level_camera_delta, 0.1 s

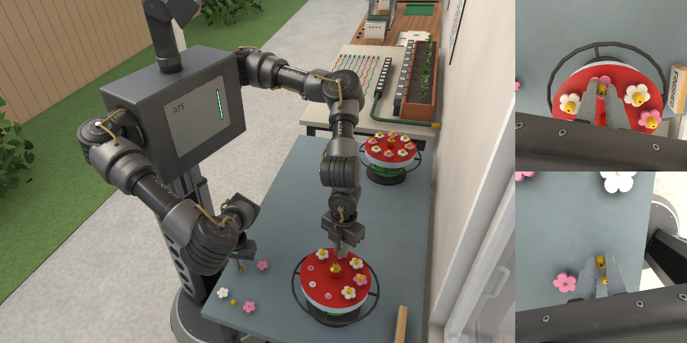R -150 977 729, 0 100 0, -98 0 21, 14. L 157 839 664, 0 100 0, 70 0 -71, 14. Base. Camera 1805, -6 62 78, 100 10 0

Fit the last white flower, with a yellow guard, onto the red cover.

R483472476500499500486 L500497500500500500486 B500500500
